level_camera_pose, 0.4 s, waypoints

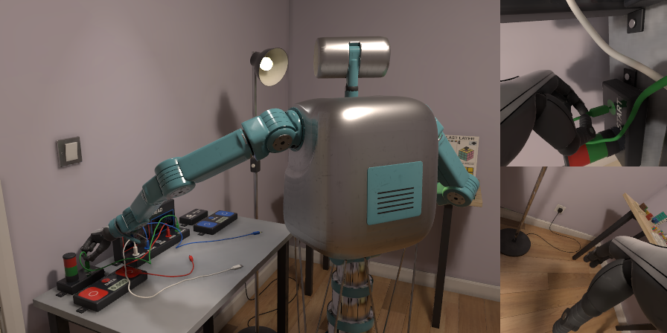R 500 669 1599, 0 100 0, -38 0 92, 96, tips 15 -12 123, 21 106 124, 4 106 125. L -546 588 1183, -54 64 -55, 71 0 -70, 0, tips 17 -38 107, 19 -52 109, 6 -45 62. Base. Camera 657, 0 23 97, 100 1 0
R625667650500600500462500592096t500500500i500500500m500500500 L364647546446564445571500430000t500500500i500500500m500500500 B500500500

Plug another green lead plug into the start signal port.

Lt504475481i507525478
